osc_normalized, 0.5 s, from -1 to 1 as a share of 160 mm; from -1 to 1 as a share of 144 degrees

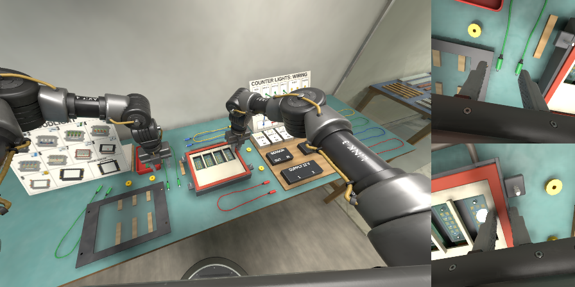R 641 -132 924, 0 -1 -100, 30 -96 1, 21. L 515 206 975, -1 0 -100, 29 -96 0, 48. Base. Camera 130 -4 1532, 67 -3 -74, -5 -100 0

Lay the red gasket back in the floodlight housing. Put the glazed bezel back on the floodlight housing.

[-0.028, 0.035, 0.217, 0.002, 0.000, -0.014, 0.62, -0.135, 0.298, -0.002, -0.010, -0.002, 0.108, 0.13, 0.000, 0.000, 0.000]
